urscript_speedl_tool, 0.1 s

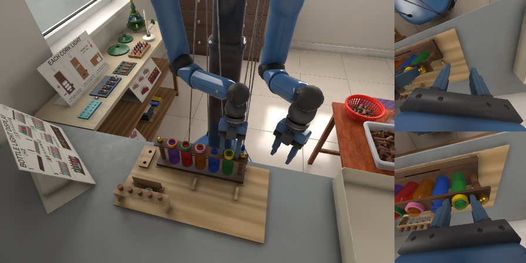R 100 700 537, -8 95 -30, 97 0 -26, 46. L 269 657 486, -14 98 -15, 72 0 -69, 46. Base. Camera 855, -2 74 67, 100 3 0

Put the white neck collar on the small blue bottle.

speedl(in_tool([-0.010, -0.007, -0.066, 0.00, 0.00, 0.00]), a=5) # right
rq_move(113) # right
speedl(in_tool([0.000, 0.000, 0.000, 0.00, 0.00, 0.00]), a=5) # left
rq_move(131) # left
set_base([0.000, 0.000, 0.00])
